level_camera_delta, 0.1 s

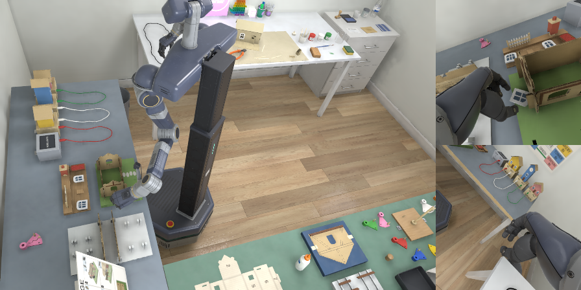R -123 1210 1777, -4 100 -5, -80 -6 -60, 17, tips 15 31 124, 24 63 126, 6 63 125, -10 40 66, -21 40 59. L -224 1355 813, -16 94 31, 89 1 45, 23, tips 15 -21 125, 15 -74 126, 6 -43 74, -10 -40 66, -21 -39 59. Base. Camera 2147, 13 74 66, 99 -17 0

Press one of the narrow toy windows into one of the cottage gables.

R500500500500500500501t500500500i500500500m500500500r500500500l499500500 L496500500499519501504t500502500i500499500m500500500r500500500l501500500 B500500500
